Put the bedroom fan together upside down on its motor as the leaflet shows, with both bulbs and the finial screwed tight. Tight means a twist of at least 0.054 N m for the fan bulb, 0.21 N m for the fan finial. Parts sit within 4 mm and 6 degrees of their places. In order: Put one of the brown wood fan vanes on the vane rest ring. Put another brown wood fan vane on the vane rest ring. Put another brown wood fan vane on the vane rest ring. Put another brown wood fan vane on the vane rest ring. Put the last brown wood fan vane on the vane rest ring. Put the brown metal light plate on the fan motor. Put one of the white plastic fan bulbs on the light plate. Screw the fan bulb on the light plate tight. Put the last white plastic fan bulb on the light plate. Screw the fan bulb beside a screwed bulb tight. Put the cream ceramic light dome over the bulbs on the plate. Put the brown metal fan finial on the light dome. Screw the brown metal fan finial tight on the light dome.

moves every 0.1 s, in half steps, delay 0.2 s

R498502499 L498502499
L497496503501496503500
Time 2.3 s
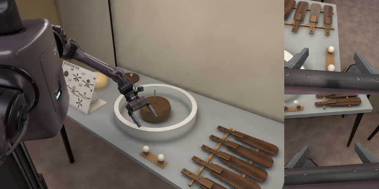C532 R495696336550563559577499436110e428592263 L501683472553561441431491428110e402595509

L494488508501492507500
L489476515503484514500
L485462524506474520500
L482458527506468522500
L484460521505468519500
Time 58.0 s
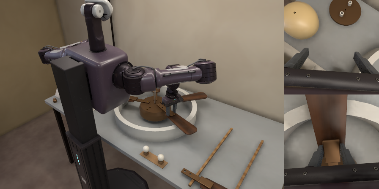C532 R536711523500600500415500447040e563610463 L426681624510584553599499483110e347627573

R500508496
R500510496
R501512497
R499510498
R499506498
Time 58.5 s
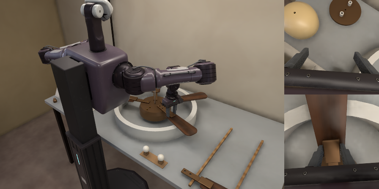C532 R537713523500600500415500447040e563612463 L426681624510584553599499483110e347627573

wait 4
R501500497
R503500496
hold
hold
R501502497500500500518 L493500508
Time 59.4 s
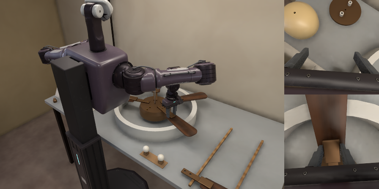C532 R537714523500600500415500447040e563612463 L426681624510584553599499483110e347627573

R501500497 L487498521
R500492496 L482496533503500501500
R502482495502500499500 L480494538
R509468488506500494500 L482494533503500501500
R519458480511500487500 L487496526
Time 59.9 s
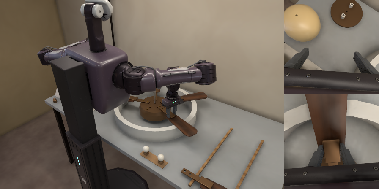C532 R537712523500600500415500447052e563611461 L423680630510584554598500483110e346629571

R533452468519500476500 L493498513501498502500
R546452459526500469500
R550460454528500468500e485492387 L498500497
R546472456526500469500e476498392
R535482469520500475500e476508415
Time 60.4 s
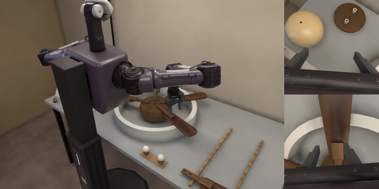C532 R546700516519597517418525449058e562607438 L420679635509584554599501483110e346629571

R522488481514500483500
R510496490507500492500
hold
hold
hold
